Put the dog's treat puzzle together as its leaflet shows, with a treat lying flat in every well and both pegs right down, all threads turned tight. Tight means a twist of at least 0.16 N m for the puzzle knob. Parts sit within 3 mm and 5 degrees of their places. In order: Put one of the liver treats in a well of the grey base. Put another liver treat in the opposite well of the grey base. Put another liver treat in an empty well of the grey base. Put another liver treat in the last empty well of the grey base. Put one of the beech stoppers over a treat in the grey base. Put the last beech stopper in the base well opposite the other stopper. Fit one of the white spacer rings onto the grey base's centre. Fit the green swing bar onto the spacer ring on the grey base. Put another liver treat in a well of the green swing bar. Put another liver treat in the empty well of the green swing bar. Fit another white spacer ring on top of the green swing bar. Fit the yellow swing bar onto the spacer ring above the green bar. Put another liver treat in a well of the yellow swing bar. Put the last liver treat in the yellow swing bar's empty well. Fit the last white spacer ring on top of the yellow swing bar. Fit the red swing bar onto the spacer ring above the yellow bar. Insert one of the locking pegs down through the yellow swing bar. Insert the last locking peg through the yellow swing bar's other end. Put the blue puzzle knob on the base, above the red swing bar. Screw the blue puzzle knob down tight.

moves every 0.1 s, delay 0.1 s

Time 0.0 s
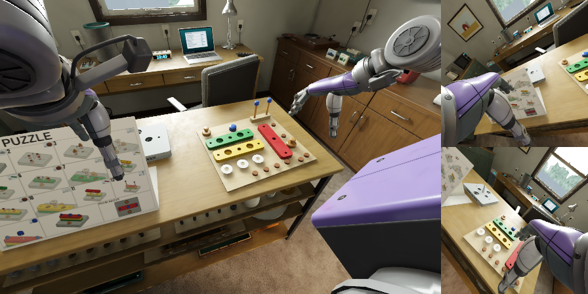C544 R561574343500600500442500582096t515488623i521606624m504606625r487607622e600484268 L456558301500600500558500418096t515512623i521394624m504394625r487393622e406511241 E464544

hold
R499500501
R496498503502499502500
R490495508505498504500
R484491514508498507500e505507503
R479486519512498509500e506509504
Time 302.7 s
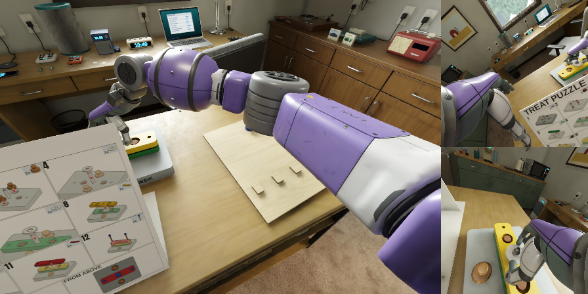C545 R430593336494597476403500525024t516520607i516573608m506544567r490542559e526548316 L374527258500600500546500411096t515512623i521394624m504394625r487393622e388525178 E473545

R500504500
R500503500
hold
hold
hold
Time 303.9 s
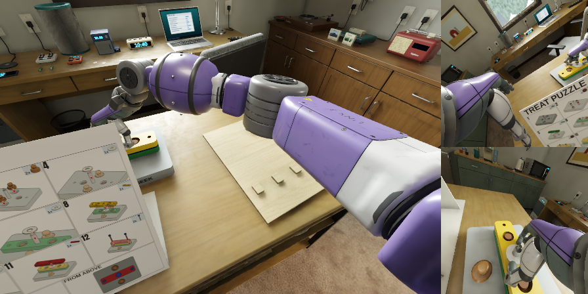C545 R430595336494597476403500525029t516516607i516577608m506544569r490541561e526549316 L374527258500600500546500411096t515512623i521394624m504394625r487393622e388525178 E473545

Rm500500505r500499505
Rm500500504
hold
Rr500500501
hold
R500499500
hold
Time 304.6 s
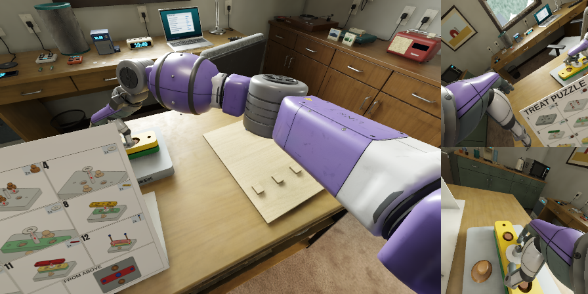C545 R430595336494597476403500525030t516515607i516579607m506543574r490541566e525549316 L374527258500600500546500411096t515512623i521394624m504394625r487393622e388525178 E473545

R500497501m500500501
R500495502
R500493502
R500492501
R500489500
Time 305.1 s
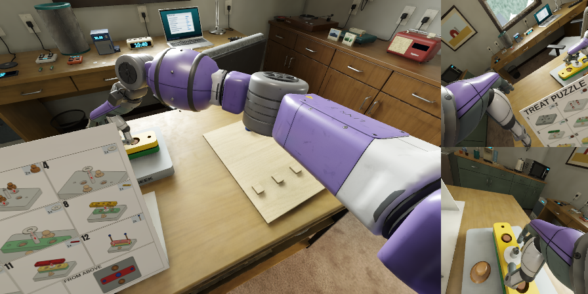C545 R430591337494597476403500525030t516515607i516579607m506543575r490541566e525548316 L374527258500600500546500411096t515512623i521394624m504394625r487393622e388525178 E473545

R500483500
R500478500
R500477500
R501481500
R500486500
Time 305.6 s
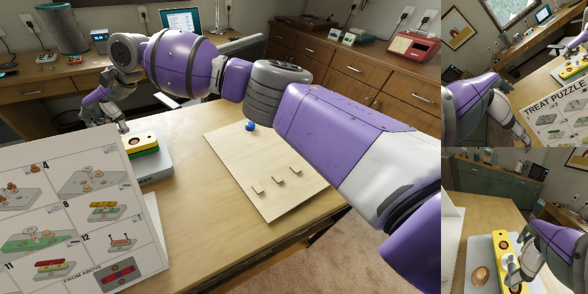C545 R430581337494597477403500525030t516515607i516579607m506543575r490541566e525543317 L374527258500600500546500411096t515512623i521394624m504394625r487393622e388525178 E473545

R500493500
hold
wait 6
Rt500500501i499501502
Rt501496508i500506510m500501511
Rt502487514i502517516m499510531
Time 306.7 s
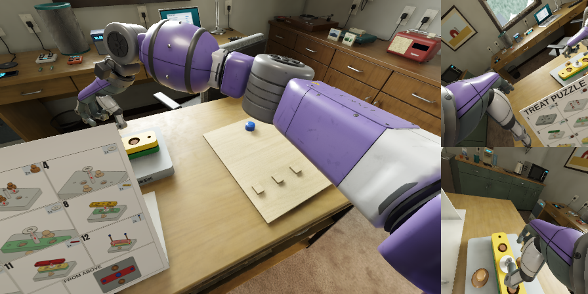C545 R430579337494597476403500525033t516514610i516581611m506543577r490541566e525542317 L374527258500600500546500411096t515512623i521394624m504394625r487393622e388525178 E473545

Rt499478514i504523513m499539546
Rt499478508i505516507m501559537
Rt499487502i506506502m501544518
Rt499495500i504503500m501524502
Rt499498499m500511499
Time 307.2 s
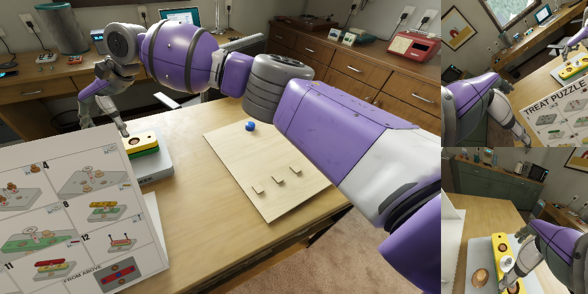C545 R430579337494597476403500525096t516489623i523604625m506599626r490541566e525542317 L374527258500600500546500411096t515512623i521394624m504394625r487393622e388525178 E473545

hold
hold
R505498501500502500500t500507502i500494501m500492500
R512498502500506500500t500509502i500488501m500487500e518496505
R522498503500510500500e530495508
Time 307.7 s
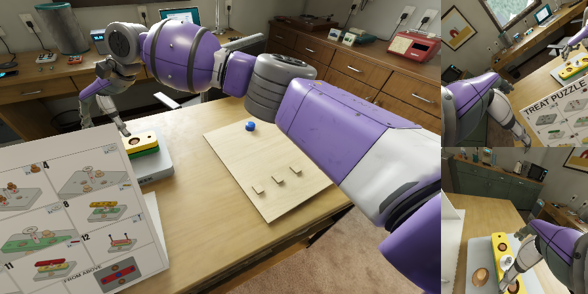C545 R433579337493597477405500531086t515494624i523596627m506596625r490541566e529541318 L374528258500600500546500411096t515512623i521394624m504394625r487393622e388525178 E473545

R530500503500513500500
R536502505500516500500t500501500
R539502505500518500500
R539502504500518499500t500497499i500498500m500499500
R540503505499518499500t500504501i500496500m500496500r500500498
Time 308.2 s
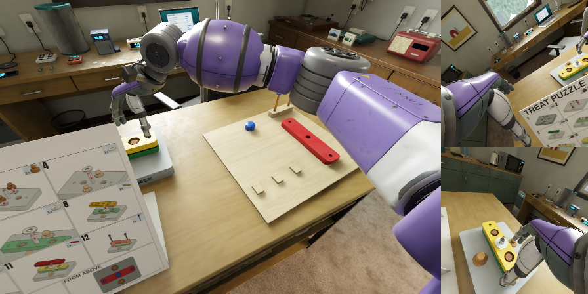C545 R453579340486597481419500559082t515496625i523593625m506593625r490541566e551540321 L374527258500600500546500411096t515512623i521394624m504394625r487393622e388525178 E473545

R539503505499518500500t500504500i501500500m501500500r500500501e537495497
R539504505500518500500i500499500m500499500r500499500
R539503505500518499500t500498499i500502500m500502500r500500501
R539503504500518499500t500498499i500501500
R538503504500518499500t500501500
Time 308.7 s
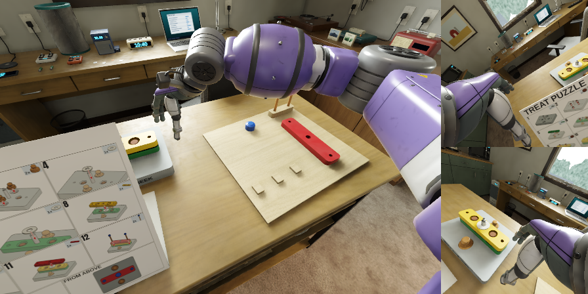C545 R474581342480597487444499583079t515499624i524593625m506593625r490540566e571539317 L374527258500600500546500411096t515512623i521394624m504394625r487393622e388525178 E473545

R539504505500518499500t500502500
R538504505500517499500
R538504505500518500500
R539504505500518500500e526497487
R538504504499517499500e524496487
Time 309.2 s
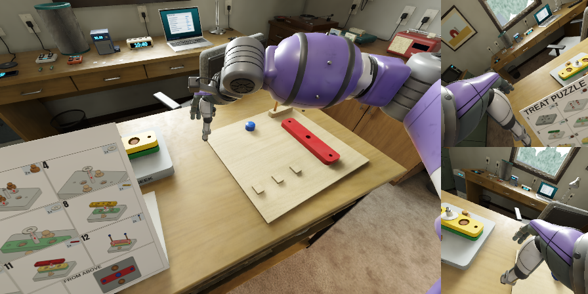C545 R496583345477597495475499597077t515501624i524593625m506593625r490541566e586540311 L374527258500600500546500411096t515512623i521394624m504394625r487393622e388525178 E473545

R539504504499518499500e521497487
R538505504500518499500
R537504505500518499500
R539504505500518499500
R539504505500518499500
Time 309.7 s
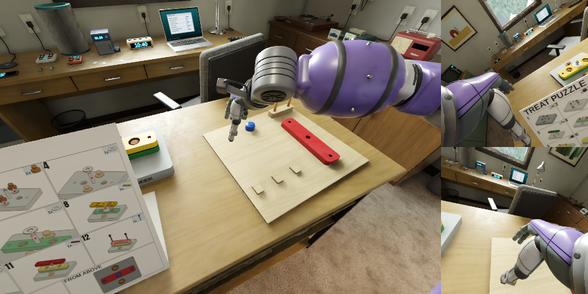C545 R515586348477597501506500600077t515501624i524593625m506593625r490541566e598539303 L374528258500600500546500411096t515512623i521394624m504394625r487393622e388525178 E473545

R538504505500518499500
R537505504500518499500
R538505504500518499500
R538505505500518500500
R539505505499518500500
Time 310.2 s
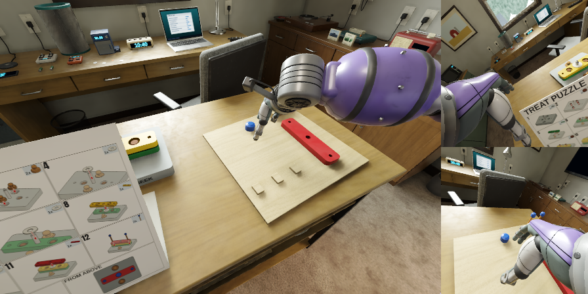C545 R538588351480597509542500591077t515501624i524593625m506593625r490541566e606538295 L374528258500600500546500411096t515512623i521394624m504394625r487393622e388525178 E473545

R538505505499518499500
R537506505500518499500
R537507505500518499500
R538507505500519499500
R538507505500518500500
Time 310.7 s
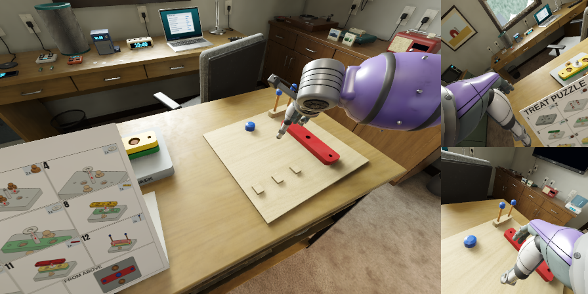C545 R556591353484598514568500573077t515501624i524593625m506593625r490541566e611537289 L374528258500600500546500411096t515512623i521394624m504394625r487393622e388525178 E473545

R537508504500518500500
R537509504500518499500
R535511504500517499500
R528514504500515500500
R520516503500512500500
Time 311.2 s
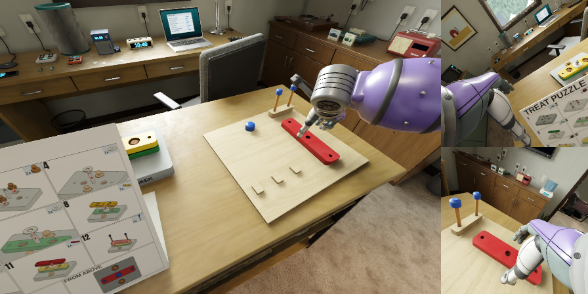C545 R575597356490598518588500548077t515501624i524593625m506593625r490541566e614536285 L374528258500600500546500411096t515512623i521394624m504394625r487393622e388525178 E473545

R510515502500507499500
R503512500
R500508500
hold
R500500500
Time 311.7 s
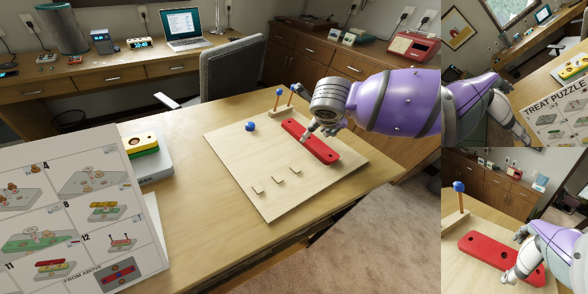C545 R578602356492598519590499543077t515501624i524593625m506593625r490541566e613537287 L374528258500600500546500411096t515512623i521394624m504394625r487393622e388525178 E473545

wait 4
R499504501t500505500i500495500m500495500
R499509501
R499512501499499501500t500505500i500495500m500495500
R500512501t500505500i500495500m500495500
R500511500500500500500t499505500i500495500m500495500
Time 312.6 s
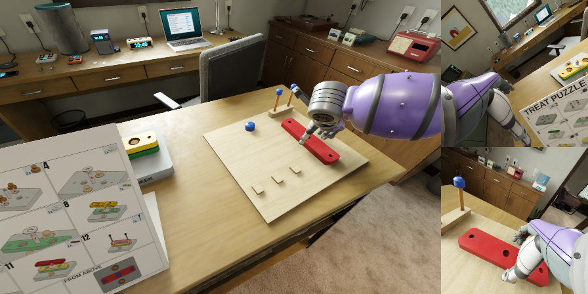C545 R578606356491598518590501544067t516506624i524587625m506588625r490541566e613538287 L374528258500600500546500411096t515512623i521394624m504394625r487393622e388525178 E473545

R500508500i500495500m500495500
R500504500t500504500i500495500m500495500
Rt500504500i500495500m500495500
Rt500504500i500495500
Rt500504500i500495500
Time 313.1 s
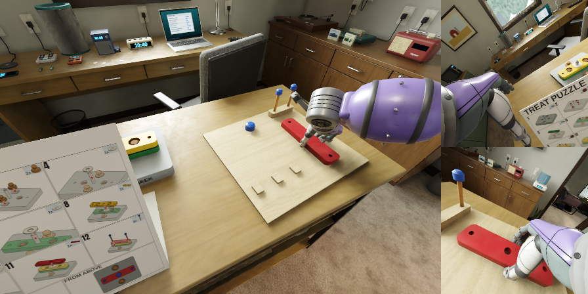C545 R578608357492598519590500543054t515512624i524579625m506583625r490541566e612539288 L374528258500600500546500411096t515512623i521394624m504394625r487393622e388525178 E473545

Rt500499500i500499500m500495500
Ri500501500
hold
hold
Rm500495500
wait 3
Rt500501500m499500500
Rt501509499i500495499m499496499r500500499
Rt501518498i499491499m499492499r500500497
Rt501524496i499488498m500488498
Rr500500497
Rt502522496i499486498m500488498r500500497
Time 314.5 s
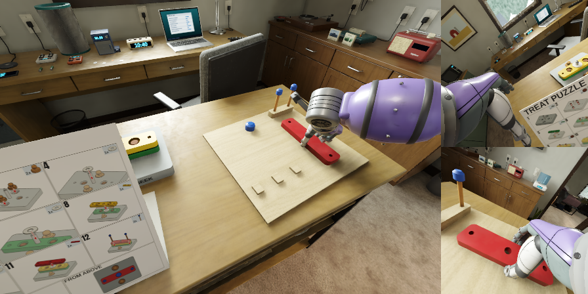C545 R578609357492598519590499543049t515515624i524579625m506579625r490541563e612539288 L374528258500600500546500411096t515512623i521394624m504394625r487393622e388525178 E473545

R498499500
R498496500r500500497
R498492500500499501500t502523496
R497488499500498500500r500501497
R489485498500495500500
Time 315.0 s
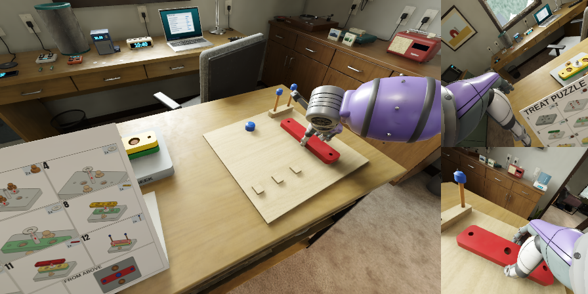C545 R577606356491598518589500545048t515515624i524578625m507578625r490541558e612538287 L374528258500600500546500411096t515512623i521394624m504394625r487393622e388525178 E473545

R479482497500492500500
R467481496500489500500r500501498
R457482495500486500500
R451484494500485500500
R450485494500485500500
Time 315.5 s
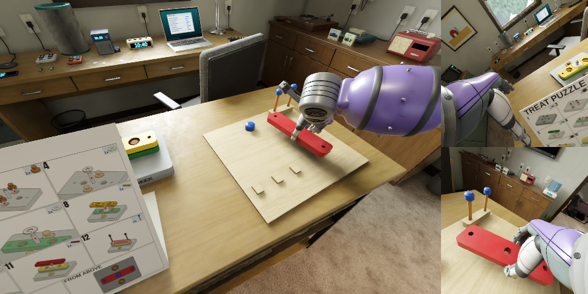C545 R561597354488598516580500561048t515514624i524578625m507578625r490542556e609540292 L374528258500600500546500411096t515512623i521394624m504394625r487393622e388525178 E473545

R449486494500484501500
R449487494500484501500e480504520
R448488494500484500500e477503522
R448488494500484500500
R449489493500484500500
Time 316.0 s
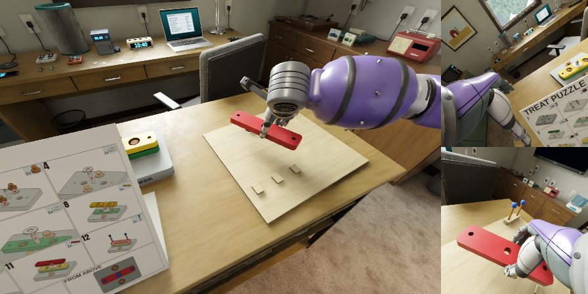C545 R533590351484598512558500581048t515514624i524578625m507578625r490542556e597542304 L374528258500600500546500411096t515512623i521394624m504394625r487393622e388525178 E473545

R449489493500484500500
R448489494500484501500
R449489494500485501500e468499518
R449489494500484500500e465496517
R448489494500484500500
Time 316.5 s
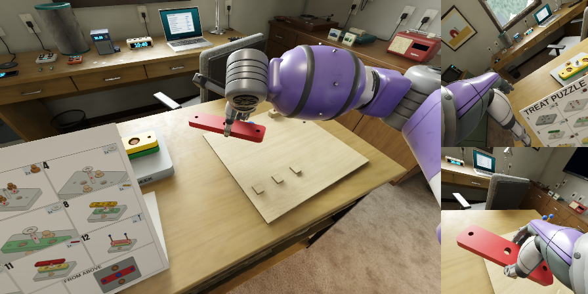C545 R502584347481598506529500596048t515514624i524578625m507578625r490542556e579543314 L374527258500600500546500411096t515512623i521394624m504394625r487393622e388525178 E473545

R448491494500484501500
R449491494500485501500
R449490494500485501500e463496509
R448491493500484501500e463494507
R449492494501484500500e463496505
